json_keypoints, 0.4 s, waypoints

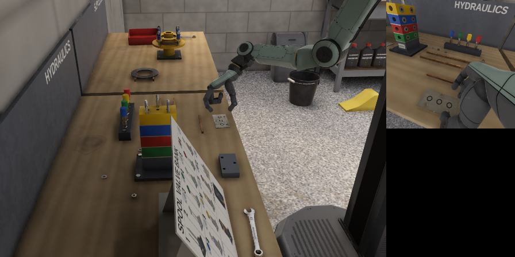R 529 -200 38, -1 46 -89, 100 0 -1, 39, tips 19 16 140, 20 96 141, 8 52 89, -14 49 79. Base. Camera 750 1138 733, -7 -86 -50, -100 8 1
{"arm": {"points": [530.1, -256.2, 144.5, 499.8, -200.3, 38.6, 558.4, -200.5, 38.0], "thumb": [19.5, 16.3, 139.8], "index": [19.5, 95.8, 141.1], "middle": [7.9, 52.1, 88.9], "ring": [-13.5, 48.7, 78.9]}, "base": [0.0, 0.0, 0.000]}

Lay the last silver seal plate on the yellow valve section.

{"arm": {"points": [528.0, -269.9, 135.4, 498.5, -203.2, 35.7, 557.3, -203.4, 35.5], "thumb": [19.4, 17.4, 139.8], "index": [20.0, 96.5, 141.3], "middle": [7.9, 52.2, 89.1], "ring": [-13.5, 48.6, 79.7]}, "base": [0.0, 0.0, -0.001]}
